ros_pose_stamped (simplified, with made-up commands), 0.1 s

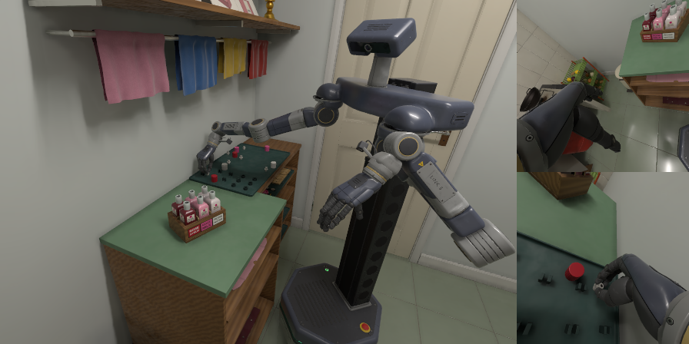R 573 -508 45, 0 0 -100, 82 57 0, 5, tips 15 37 124, 24 55 125, 6 59 126, -10 40 61, -21 40 55. L 293 292 265, 0 0 -100, -100 0 0, 96, tips 15 12 123, 21 -106 124, 4 -106 125, -13 -107 122, -28 -104 102. Base. Camera 677 765 678, -26 -85 -45, -96 28 4
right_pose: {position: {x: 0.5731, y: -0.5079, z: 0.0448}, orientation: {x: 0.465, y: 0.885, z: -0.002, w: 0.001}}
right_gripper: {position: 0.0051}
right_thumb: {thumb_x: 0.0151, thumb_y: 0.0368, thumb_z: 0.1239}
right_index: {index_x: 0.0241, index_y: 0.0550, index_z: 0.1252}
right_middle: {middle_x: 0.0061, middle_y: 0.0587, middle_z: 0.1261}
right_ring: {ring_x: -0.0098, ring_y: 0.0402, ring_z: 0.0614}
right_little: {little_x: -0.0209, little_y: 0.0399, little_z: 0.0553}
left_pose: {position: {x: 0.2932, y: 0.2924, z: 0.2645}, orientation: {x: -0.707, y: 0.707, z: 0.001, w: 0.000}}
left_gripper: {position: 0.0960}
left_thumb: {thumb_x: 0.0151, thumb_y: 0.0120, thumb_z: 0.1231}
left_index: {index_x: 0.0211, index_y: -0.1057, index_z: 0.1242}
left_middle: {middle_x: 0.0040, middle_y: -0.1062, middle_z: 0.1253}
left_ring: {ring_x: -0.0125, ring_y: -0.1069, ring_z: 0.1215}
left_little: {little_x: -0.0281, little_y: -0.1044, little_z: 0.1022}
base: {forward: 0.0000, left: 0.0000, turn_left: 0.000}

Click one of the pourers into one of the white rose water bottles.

right_pose: {position: {x: 0.5776, y: -0.4803, z: 0.0749}, orientation: {x: 0.465, y: 0.885, z: -0.001, w: 0.001}}
right_gripper: {position: 0.0000}
right_thumb: {thumb_x: 0.0162, thumb_y: 0.0458, thumb_z: 0.1216}
right_index: {index_x: 0.0234, index_y: 0.0514, index_z: 0.1242}
right_middle: {middle_x: 0.0057, middle_y: 0.0518, middle_z: 0.1231}
right_ring: {ring_x: -0.0098, ring_y: 0.0401, ring_z: 0.0597}
right_little: {little_x: -0.0209, little_y: 0.0396, little_z: 0.0540}
left_pose: {position: {x: 0.2932, y: 0.2928, z: 0.2644}, orientation: {x: -0.707, y: 0.707, z: 0.000, w: 0.000}}
